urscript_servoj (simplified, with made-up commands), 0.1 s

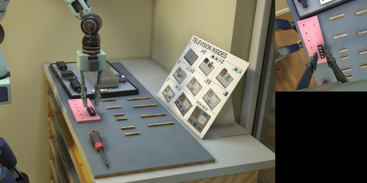R joints 21 19 -2 126 1 35 -113, 376 -147 74, -1 0 -100, 100 -1 -1, 30. Torso joints 397. Base. Camera 57 -1533 644, 32 88 -35, 95 -32 4
servoj([0.3605, 0.3285, -0.0419, 2.2047, 0.0145, 0.6131, -1.9698])
rq_move(200)
set_torso([0.397])
set_base([0.000, 0.000, 0.0000])

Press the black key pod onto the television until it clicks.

servoj([0.3697, 0.3531, -0.0355, 2.2063, 0.0207, 0.5873, -1.9824])
